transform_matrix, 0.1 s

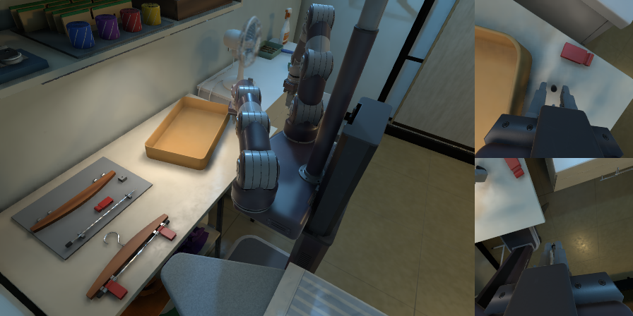R 214 -484 968, 0 -1 -100, -9 -100 1, 8. L 413 -347 851, 11 -30 -95, -94 -35 0, 30. Base. Camera -137 708 1678, 33 -66 -67, -85 -51 8
right matrix: 0.995 -0.095 -0.003 0.214 -0.095 -0.995 -0.011 -0.484 -0.002 0.011 -1.000 0.968; gripper: 0.008
left matrix: 0.331 -0.937 0.114 0.413 -0.886 -0.350 -0.303 -0.347 0.324 0.000 -0.946 0.851; gripper: 0.030
base: 0.000 0.000 0.000

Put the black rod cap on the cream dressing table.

right matrix: 0.995 -0.095 -0.003 0.214 -0.095 -0.995 -0.012 -0.483 -0.002 0.012 -1.000 0.995; gripper: 0.000
left matrix: 0.331 -0.937 0.114 0.413 -0.886 -0.350 -0.303 -0.347 0.324 -0.001 -0.946 0.878
